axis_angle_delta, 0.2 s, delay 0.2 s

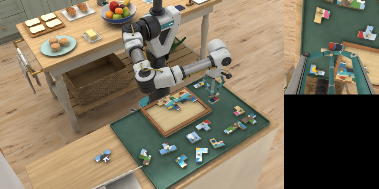R 508 3 75, 0 0 -100, -30 -95 0, 7, tips 0 -11 198, 7 5 198, -8 5 198. Base. Camera 1322 -860 1193, -64 35 -69, 53 84 -7

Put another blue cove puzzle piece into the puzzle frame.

position: -3.2 -6.5 0.5; rotation: 0.00 0.01 -1.00 47.6; gripper: 0.0; thumb: 0.0 1.1 -0.4; index: -1.4 -0.9 -0.6; middle: 1.4 -0.9 -0.6
base: 0.0 0.0 0.0
